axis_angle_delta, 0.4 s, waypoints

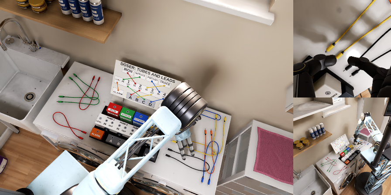R 676 -77 54, -3 -9 -100, -43 -90 9, 25, tips 0 -25 158, 30 125 157, 0 23 160, -30 125 157. Base. Camera 169 -161 1401, 39 28 -88, 64 -76 5

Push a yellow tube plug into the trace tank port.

position: 0.2 0.5 -3.5; rotation: 0.38 0.49 -0.78 2.7; thumb: 0.0 0.1 0.0; index: 0.0 0.0 0.0; middle: 0.0 0.0 0.0; ring: 0.0 0.0 0.0
base: 0.0 0.0 0.0
